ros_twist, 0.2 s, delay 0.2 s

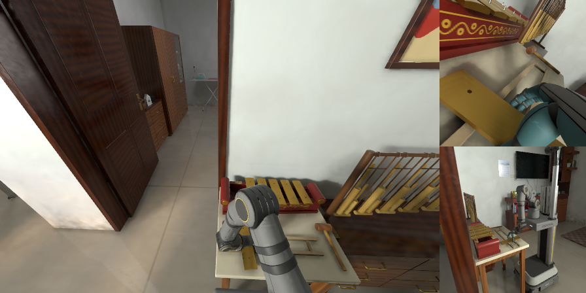R 383 48 21, 25 -1 -97, 11 -99 4, 66, tips 12 0 104, 18 79 105, 3 79 105. Base. Camera 29 163 818, 84 4 -55, 4 -100 0

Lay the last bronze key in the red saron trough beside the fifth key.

twist: {linear: {x: 0.003, y: 0.003, z: -0.004}, angular: {x: 0.00, y: 0.00, z: 0.00}}
gripper: {position: 0.056}
thumb: {thumb_x: 0.000, thumb_y: 0.010, thumb_z: 0.000}
index: {index_x: 0.000, index_y: -0.010, index_z: 0.000}
middle: {middle_x: 0.000, middle_y: -0.010, middle_z: 0.000}
cmd_vel: {linear: {x: 0.000, y: 0.000}, angular: {z: 0.00}}
